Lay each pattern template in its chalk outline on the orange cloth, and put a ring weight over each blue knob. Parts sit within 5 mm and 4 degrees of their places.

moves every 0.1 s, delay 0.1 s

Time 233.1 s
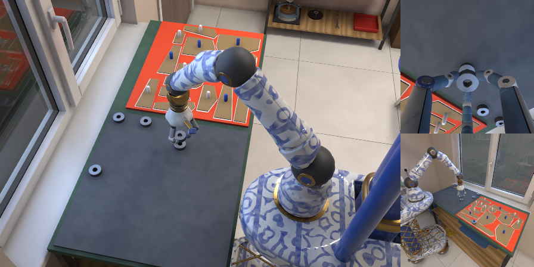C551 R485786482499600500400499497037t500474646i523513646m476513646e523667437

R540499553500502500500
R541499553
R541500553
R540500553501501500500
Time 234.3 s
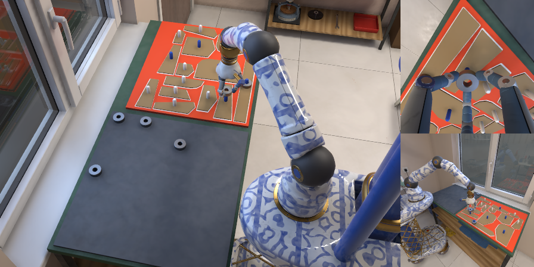C551 R527786536500600500400500501037t500474646i523513646m476513646e542681469

hold
R500499500
hold
R500502500500500499500
R500505500
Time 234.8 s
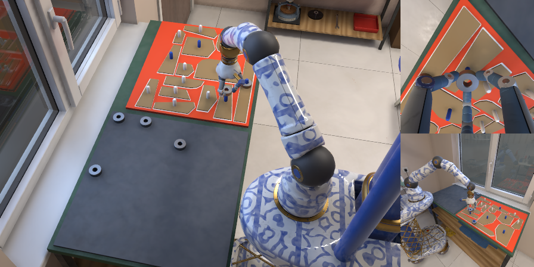C551 R527786536500600500400500502037t500474646i523513646m476513646e541681469

R500507500500500499500
R500508500
R500512500
R500516500
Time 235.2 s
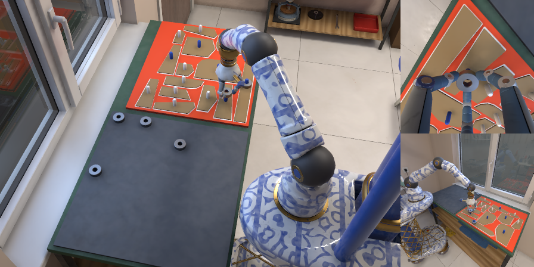C551 R527789536501600500400501502037t500474646i523513646m476513646e540684470

R500517500
R500515500
R500510500
R501505500
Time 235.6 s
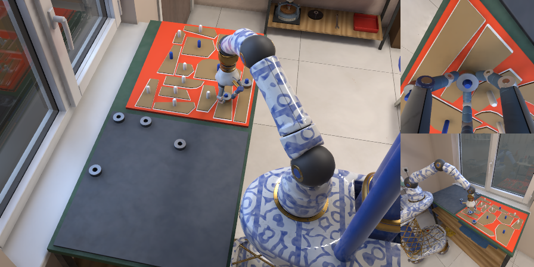C551 R527796536501600500400501501037t500474646i523513646m476513646e540688472

R501502500
R500500500
hold
hold
R500501500t500508497i490494496m510495496
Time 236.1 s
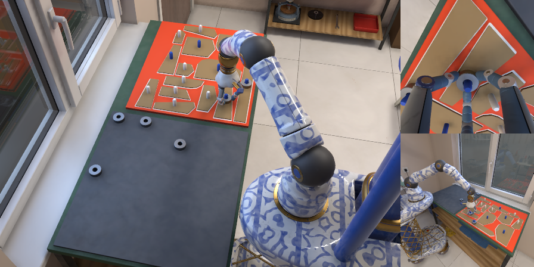C551 R527797536501600500400501501039t500473646i524514646m475514646e540688472

Rt500501500i499500500m501500500
Rt500499500i501500500m499500500
Rt500498500i501501500m499501500
Rt500498500i501501500m499501500
R500499500t500498500i502501500m498501500
R500491500t500491500i508504500m492504500
R499482499t500491500i508504500
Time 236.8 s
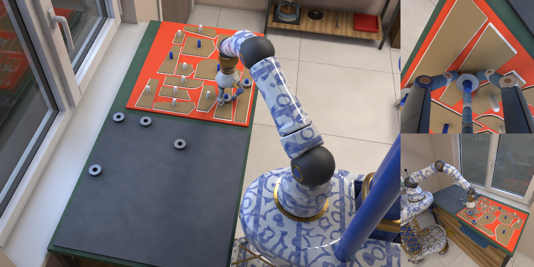C551 R527797536501600500400501501044t500471646i526515646m473515646e540687472

R496476497500501500500m495503500
R491476493499503500500t500497500i503502500
R480482485499506500500
R467490477499508500500
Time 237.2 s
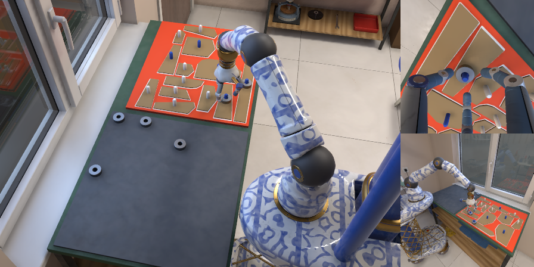C551 R524788534501600500400501505060t500462646i533519647m467519646e539681467

R456496469498511501500
R448498463498513501500
R445499460498514501500
R445500460499515502500
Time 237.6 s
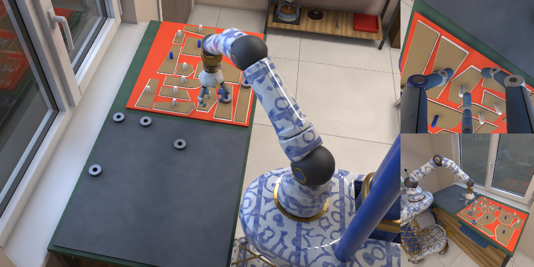C551 R507786522500600498402500519060t500462646i533519647m467519646e531679461

R445500460499515502500
R445500460498514502500
R445500461498514502500
R446500461499514502500
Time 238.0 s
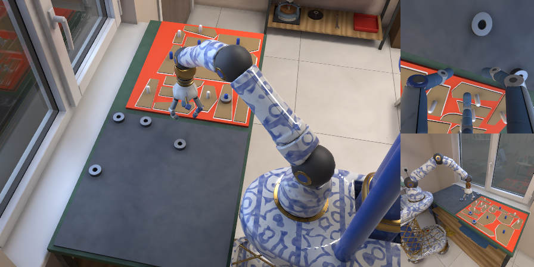C551 R484786505497600497408498539060t500462646i533519647m467519646e521679450

R446500461499514502500
R446500460499514503500e476511473
R444500460499515503500e477513472
R445500460499514502500
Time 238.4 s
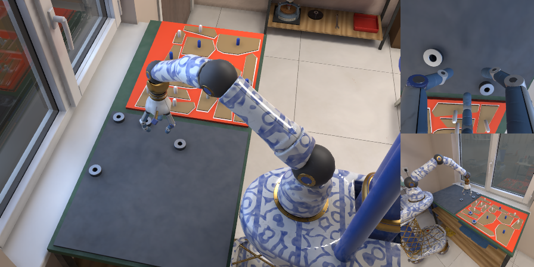C551 R457786486493600496420496560060t500462646i533519647m467519646e508684436

R446500461500514503500
R445500460500514503500
R445500460500514503500
R446500461500514503500
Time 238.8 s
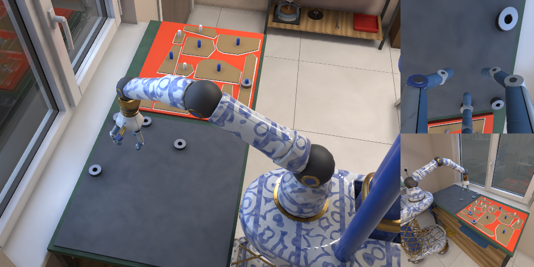C551 R437786471489599497433495574060t500462646i533519647m467519646e502690429

R449500463500514503500
R457500469500512502500
R468500477500508502500
R478500485500505502500
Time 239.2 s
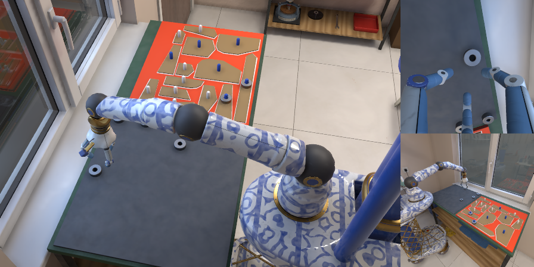C551 R414786455487599500450493586060t500462646i533519647m467519646e494708422

R489500493
R496500498499501501500
hold
hold
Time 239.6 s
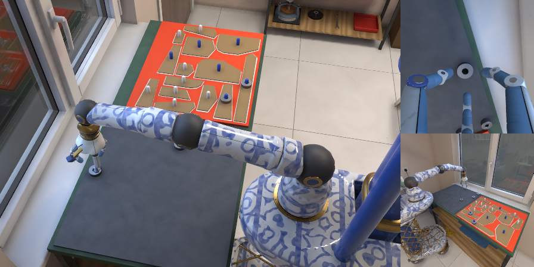C551 R409786452485599500453493588060t500462646i533519647m467519646e493711422

R500512500
R500524500
R500528500
R500523500
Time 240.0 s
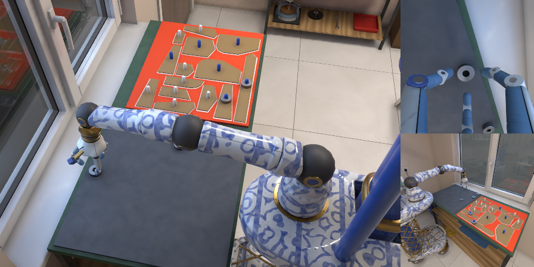C551 R409791452485599500453493588060t500462646i533519647m467519646e493714423

R500515500
R501510501
R504505501500500499500
R509502500500500497500
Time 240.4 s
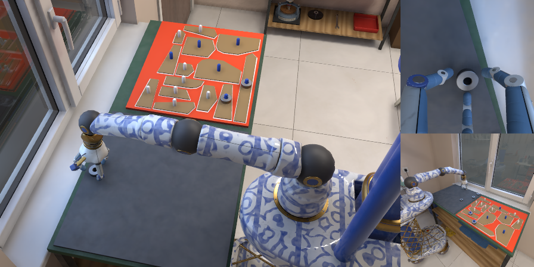C551 R410799452485599500453493588060t500462646i533519647m467519646e493718423

R515500499500500495500m499500501
R519500499500500494500m498500501
R518500500500500494500
R513499500500500495500
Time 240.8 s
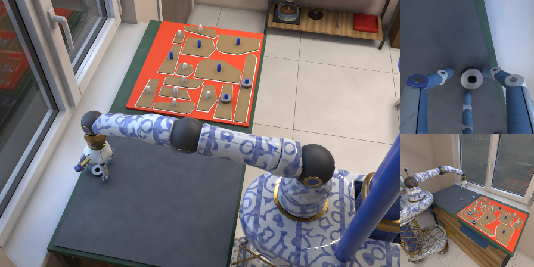C551 R416799451492600500453496588061t500462646i534520647m467519647e493713421

R502500500i498499500
R493500500
hold
R497500500
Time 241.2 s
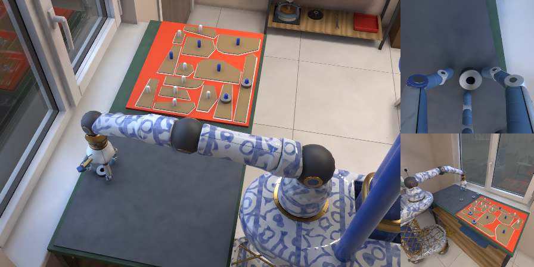C551 R416799452495600500453498588060t500462646i533519647m467519647e493717422

R499499500500500500500i501500500
hold
hold
Rt500502500i497499500m503499500
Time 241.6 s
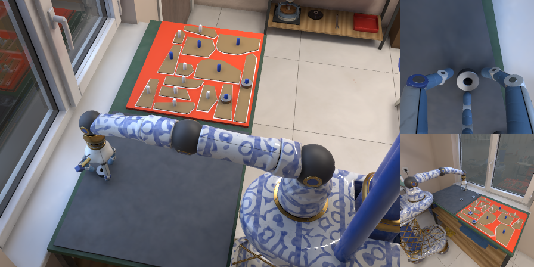C551 R416799452495600500453498588061t500462646i534519647m467519647e493718423

R500499499t500504500i495498500m505498500
Rt500504500
R500500500t500504500i496497500m504497500
Rt500504500i496497500m504497500
Rt500504500i496497500m504497500
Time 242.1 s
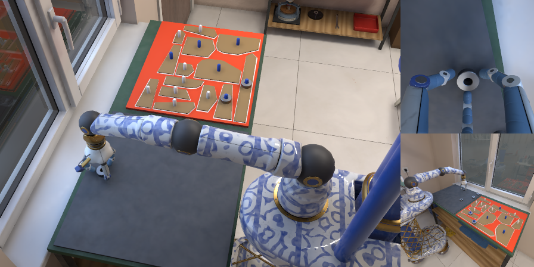C551 R416799452495600500453498588049t500467646i528516647m472516647e493718423

Rt500504500i495498500m505497500
Rt500504501i499500500m505498500
Rt500504501m505498500
Rt500501500i498499499m502499499
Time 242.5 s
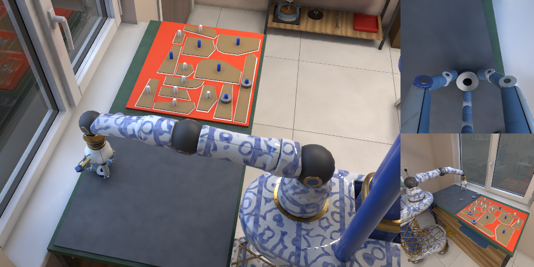C551 R416799452495600500453498588041t500471647i526515647m476514647e493718423

R500498500t500506497i489494496m508495496
R500490500t500510496i484490494m513491494
R500480501t500511495i484491493m514491493
R503473504t500513495i483490493m516491493
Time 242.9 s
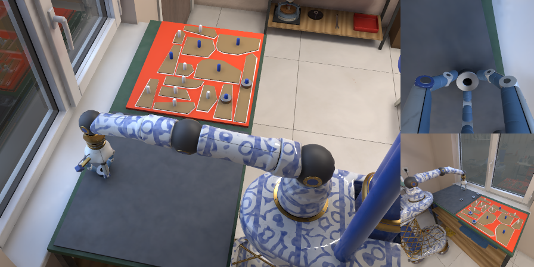C551 R416796452495600500453498588038t500472646i524514646m477513646e493716423

R507472510i482490492m517491492
R515478522t500515494i480489491m519490491
R524487534500499500500i480489490m520489490
R532494547
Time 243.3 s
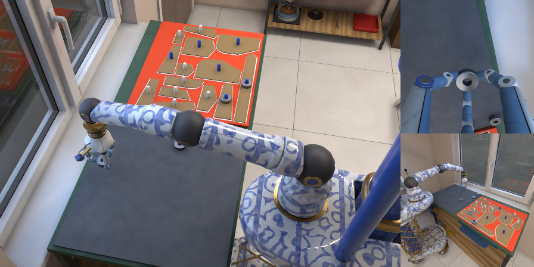C551 R421787458495600500452498588037t500472646i524513646m478513646e495705425

R538498554t500515494m519489490e511482520
R540499557500499499500
R540499558
R537499554
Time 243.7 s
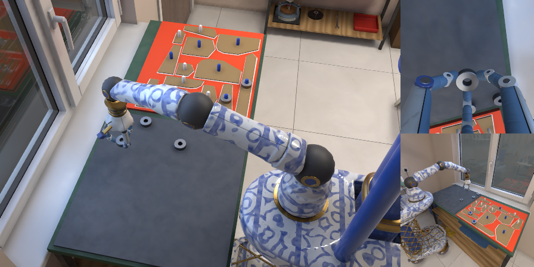C551 R436786481495600500451498587037t500472646i524513646m478512646e501699435

R532499546500499500500
R524499534
R516499522
R508500511
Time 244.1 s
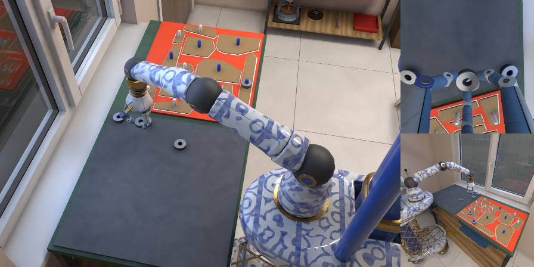C551 R449786498495600499450498587037t500472646i524513646m478512646e505698444

R503500503501500500500
R500499500
hold
hold
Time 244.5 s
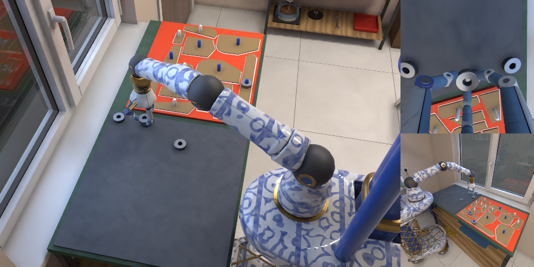C551 R450786500495600500450498586037t500472646i524513646m478512646e505698444

B500496500
B500490500
B500482500
B500475500
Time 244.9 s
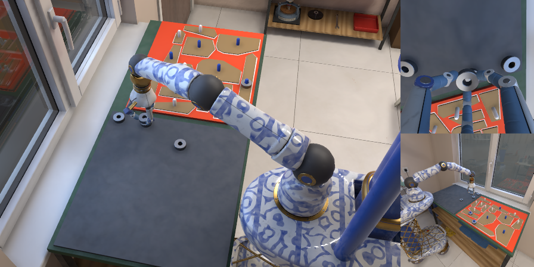C551 R450786503495600500450498587037t500472646i524513646m478512646e506698448

B500468500
B500462499
B499457499
B499453499
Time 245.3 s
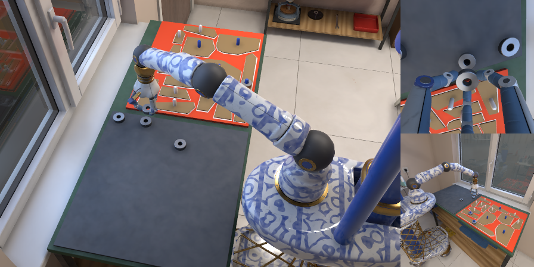C551 R453786515495600500450498587037t500472646i524513646m478512646e508698459

B500448500
B500445500
B500443499
B499441499
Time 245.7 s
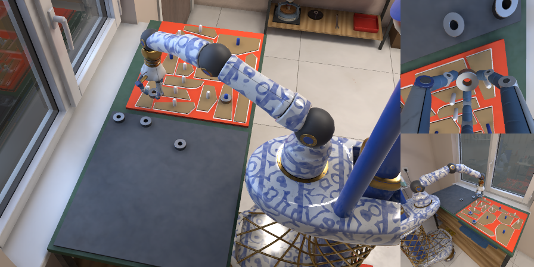C551 R457786539496600500450498587037t500472646i524513646m478512646e514698486

B499441499
B499441500
B500443499
B500445499
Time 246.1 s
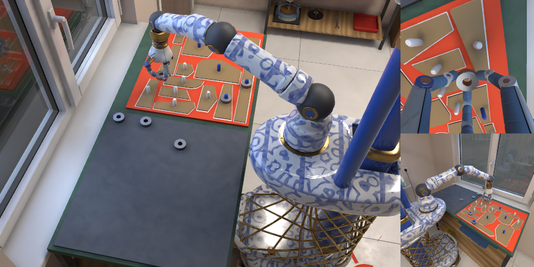C551 R463786564495600500450498587037t500472646i524513646m478512646e519698511

B500448499
B499453500
B499458500
B500463500
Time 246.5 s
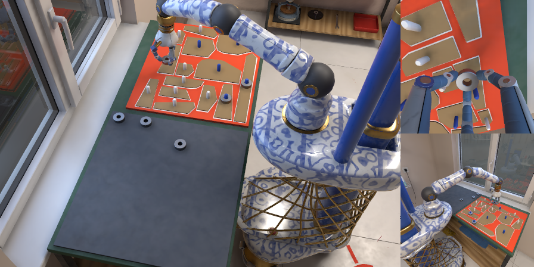C551 R467786585495600500450498587037t500472646i524513646m478512646e523698531

B500470499
B500476499
B500483500
B500490500
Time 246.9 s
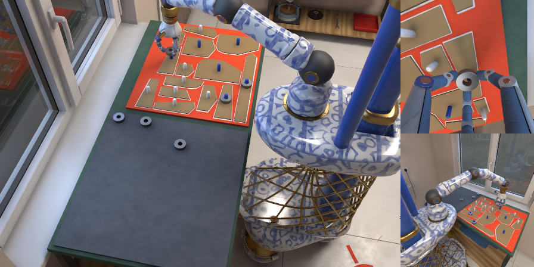C551 R470786597495600500451498587037t500472646i524513646m478512646e525698541

hold
hold
hold
hold
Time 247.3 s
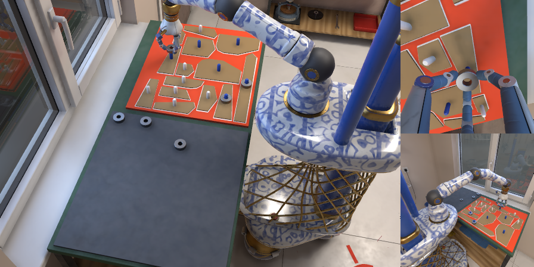C551 R470786599495600500451498587037t500472646i524513646m478512646e525698542

hold
R499502501
R498505501499500500500
R499508501
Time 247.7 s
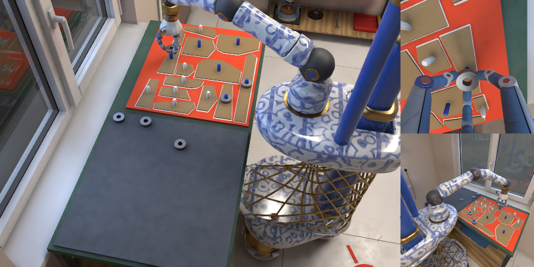C551 R470787599496600500451498587037t500472646i524513646m478512646e525699542

R500509500
R500513500
R500516500t500516493i480489491m518488491
R500516500
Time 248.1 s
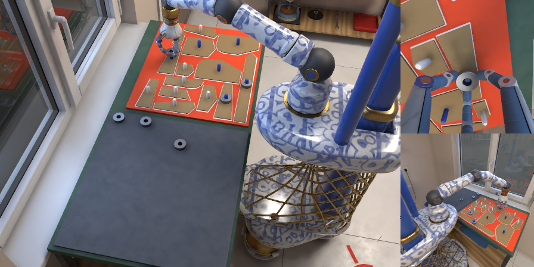C551 R470793599496600499451499587037t500473646i524513646m478512646e524703544

R501514500
R500510500
R500506500
hold
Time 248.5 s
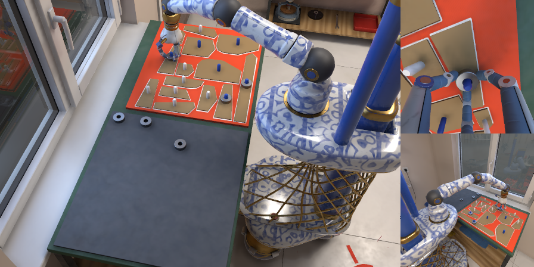C551 R469797599495600499451498587037t500473646i523514646m478512646e524706545

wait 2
R500502500t500508497i490494496m510494496
R500503500t500501500i499500500m501500500
Rt500499500i501501500m499500500
Rt500499500i501501500m499501500
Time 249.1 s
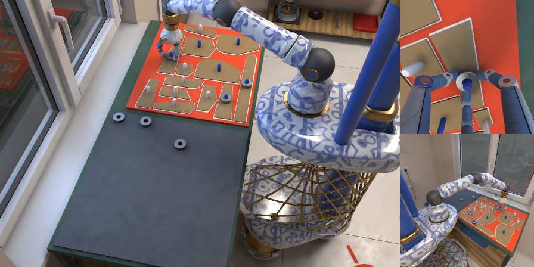C551 R469797599495600500451498587039t500471646i524514646m477513646e524706545

Rt500498500i502501500m498501500
R501500499t500498500i502501500m497502501
R501492500t500491500i507504500m489507501
R500482499t500490500i507504500m487508501
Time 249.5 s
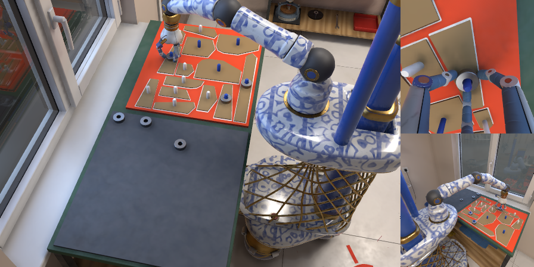C551 R470797599496600499451498587044t500469646i527516646m476514646e524705544

R498476496t500494500m492505500
R494475490m498501500
R487481478500499500500
R482489466500499501500
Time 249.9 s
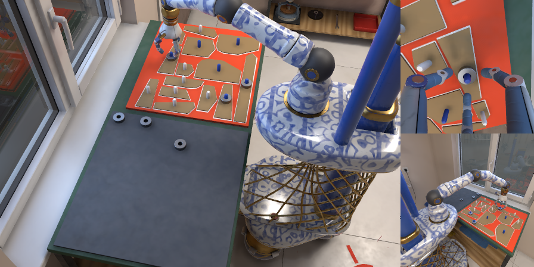C551 R468789597495600499451498587062t500461646i533519647m466520647e525700542

R475495453500498502500
R471498445500498502500
R469500441500498502500
R468500441500498502500
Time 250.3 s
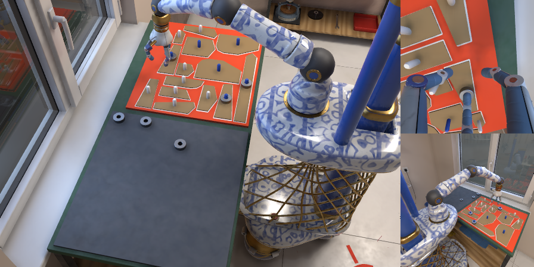C551 R459786579493600499449497586061t500461646i533519647m467519647e521695531

R469500442500498502500
R469500442500498502500
R468500441500498502500
R468500441499498502500e491513470
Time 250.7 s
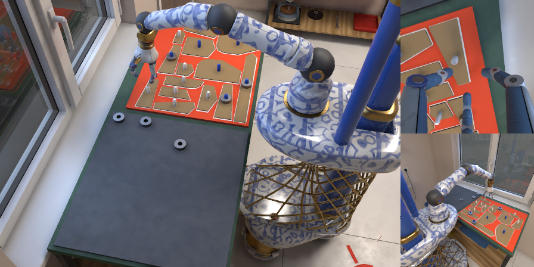C551 R443786551490599500446495584061t500461646i533519647m467519647e516696515

R468500441499498503500
R469500442
R472500446500498502500
R475500453500498502500
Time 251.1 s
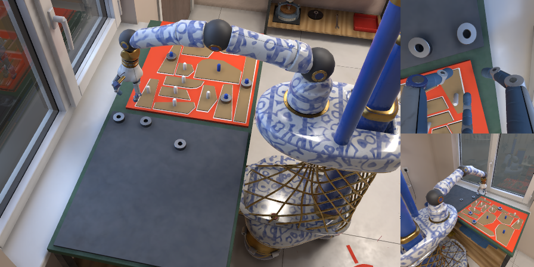C551 R430786526487599499444494583061t500461646i533519647m467519647e513704504

R481500465
R488500478499499502500
R494500489
hold
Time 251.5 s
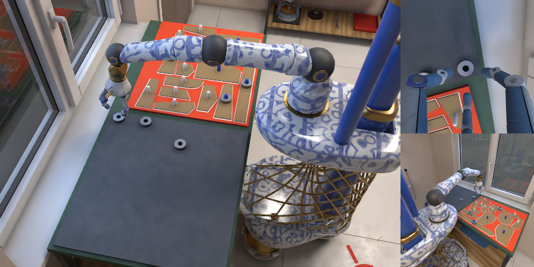C551 R423786513485599499443493582061t500461646i533519647m467519647e511711501

hold
hold
R500512500
R500524500
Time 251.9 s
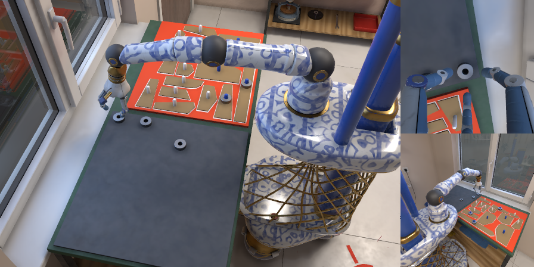C551 R423786513485599498443493582061t500461646i533519647m467519647e511711502

R500527500
R500522500
R500516500
R501510500
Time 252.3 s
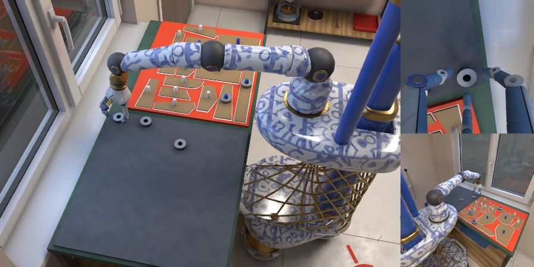C551 R423797512485599498443493582061t500461646i533519647m467519647e510718502

R504504500500500498500
R509501501500500497500
R515501502501500495500
R519500501501500494500
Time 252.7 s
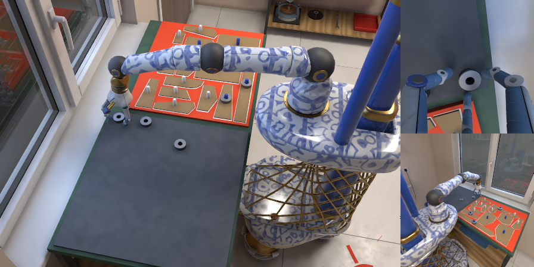C551 R425799513488599498443494582061t500461646i534520647m468519646e511716501

R518500501501500494500
R513499502500500495500
R502500501i498499500
R493500500
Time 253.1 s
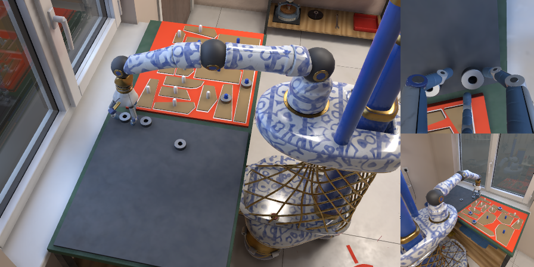C551 R431799513495600499442498581062t500461646i534520647m467519647e511714501

R493500499i499499500
hold
hold
R500500500
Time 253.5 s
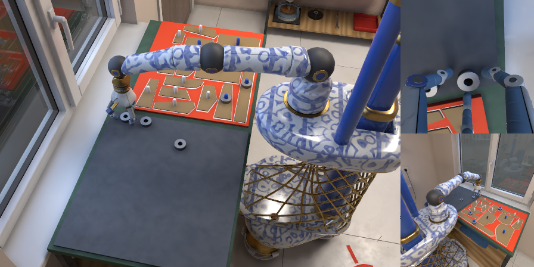C551 R429799513496600499442498582061t500461646i533519647m467519647e510718502

Rt500502500i498499500m503499500
R500499500t500504500i496498500m504498500
Ri496497500m504498500
Rt500504500i496497500m504497500
R500500500t500504500i496498500m504497500
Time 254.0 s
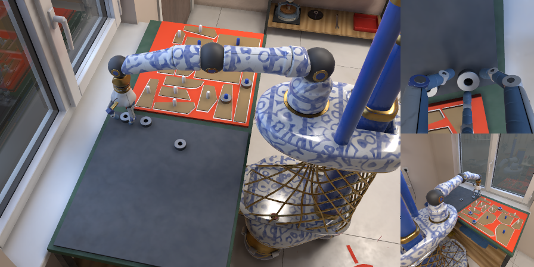C551 R429799513495600499442498582051t500465646i529516647m471517647e510718502

Rt500504500i496498500m504498500
Rt500504500i496498500m504498500
R500500500t500504501i496498500m504498500
Rt500504501i500500499m504498500
